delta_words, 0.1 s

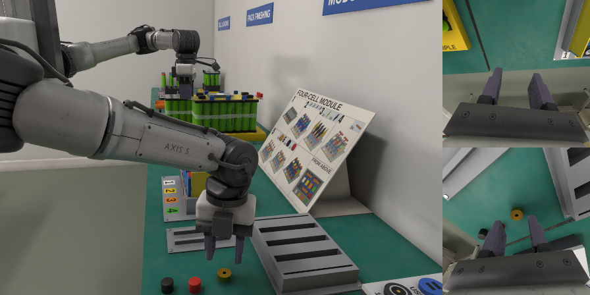R 14 351 476, -1 100 0, 99 1 -17, 40. L -115 174 1097, 0 100 0, -6 0 -100, 46. Base. Camera 1164, 1 32 95, 100 -2 0

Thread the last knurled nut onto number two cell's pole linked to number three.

R right 1 down 11 near 2 ccw 1 L right 0
